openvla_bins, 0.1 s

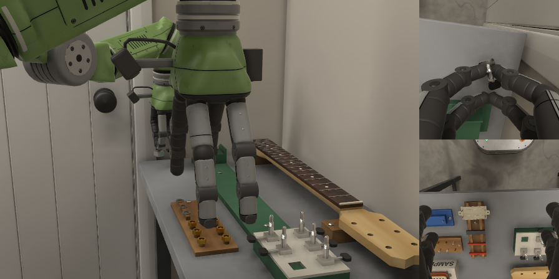R -2 45 505, 0 97 24, -24 -23 94, 126, tips 18 -74 147, 18 74 147, -18 74 147, -18 -74 147. L -106 8 1206, -3 93 37, -35 -36 87, 2, tips 19 9 147, 18 -10 146, -18 -6 145, -18 6 145. Base. Camera 1222, 0 -97 -24

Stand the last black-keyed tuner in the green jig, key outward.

128 128 128 128 128 128 255 128 128 128 128 128 128 128 128 128 128 128 128 132 117 115 127 142 134 0 128 128 128 128 128 128 128 128 128 128 128 128 128 128 128
